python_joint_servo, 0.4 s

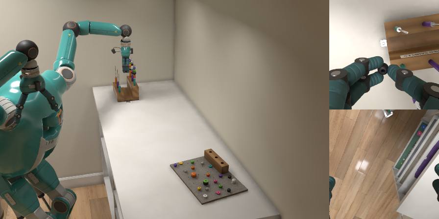R joints 169 100 -91 121 140 -115 4, 278 -284 1166, -1 0 -100, 47 88 0, 126, tips 0 -75 146, 12 74 147, -12 74 147. L joints 73 141 -70 91 -54 83 81, 250 653 1013, -3 1 -100, -32 95 1, 4, tips 0 12 146, 12 -9 147, -12 -8 147. Torso joints 395. Base. Camera 1072 -1349 1772, -25 87 -43, 96 28 0
right.servo_j([2.950, 1.744, -1.582, 2.119, 2.439, -2.014, 0.067])
right.gripper.move(0.126)
right.move_thumb(0.000, -0.075, 0.146)
right.move_index(0.012, 0.074, 0.147)
right.move_middle(-0.012, 0.074, 0.147)
left.servo_j([1.267, 2.461, -1.217, 1.584, -0.949, 1.448, 1.418])
left.gripper.move(0.004)
left.move_thumb(0.000, 0.012, 0.146)
left.move_index(0.012, -0.009, 0.147)
left.move_middle(-0.012, -0.008, 0.147)
torso.move(0.395)
base.move(0.000, 0.000, 0.000)

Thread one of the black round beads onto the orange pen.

right.servo_j([2.953, 1.742, -1.580, 2.116, 2.441, -2.016, 0.069])
left.servo_j([1.329, 2.475, -1.411, 1.355, -0.949, 1.481, 1.048])
left.gripper.move(0.000)
left.move_thumb(0.000, 0.006, 0.143)
left.move_index(0.012, -0.004, 0.145)
left.move_middle(-0.012, -0.003, 0.145)
